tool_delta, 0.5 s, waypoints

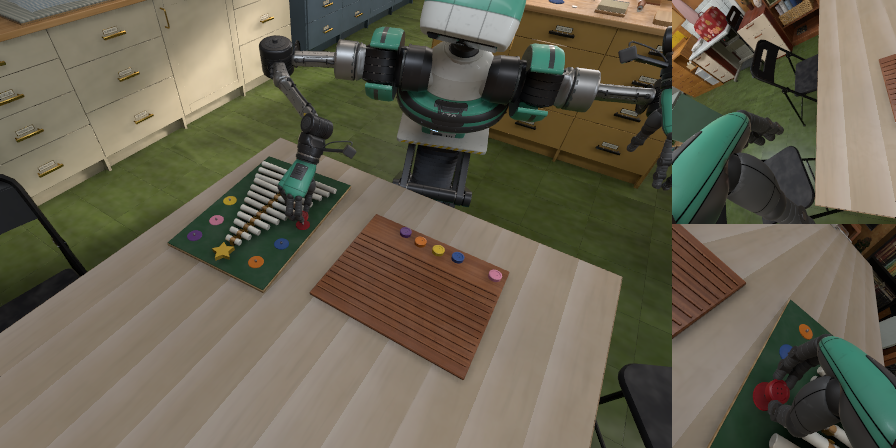R -75 706 757, 0 100 0, -48 0 -88, 21, tips 15 30 124, 24 66 125, 5 65 125, -10 42 56, -22 42 51. L 602 442 625, 0 100 0, 8 0 100, 96, tips 15 12 123, 21 -106 124, 4 -106 125, -13 -107 122, -28 -104 102. Base. Camera 760, 1 70 71, 100 -2 0

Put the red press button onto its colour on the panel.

R500501525500500500485t503526490i497485495m501487494r500501500l501499500 L500500500
